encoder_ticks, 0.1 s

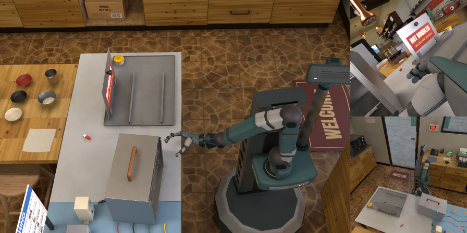R joints 103 -4 137 -34 82, -28 -525 102, 40 -89 -21, -91 -41 1, 82, tips 15 -4 124, 21 93 125, 4 93 125. Torso joints 339. Base. Camera 1038 -615 1775, -60 6 -80, 15 99 -3
3224,2003,3604,1665,2982,82,15,-4,124,21,93,125,4,93,125,339,0,0,2048

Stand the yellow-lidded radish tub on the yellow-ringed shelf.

3264,2072,3513,1696,2969,77,15,0,124,21,92,125,4,93,125,339,0,0,2048
